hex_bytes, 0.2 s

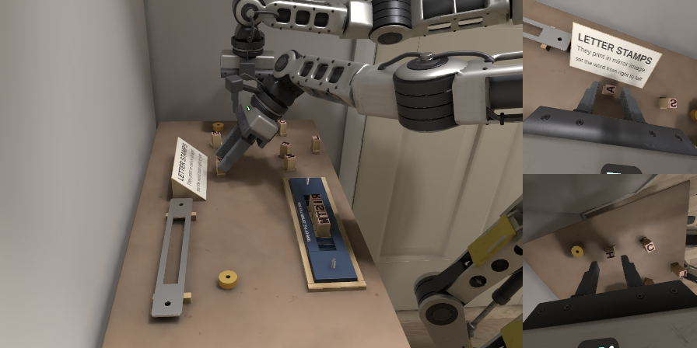R -21 401 956, 0 100 0, 100 0 -1, 40. L -61 431 776, -61 79 -11, -18 0 98, 40. Base. Camera 468, 1 51 86, 100 -2 0

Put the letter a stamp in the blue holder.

800800800800800800A237CD801840800800800A24800800800
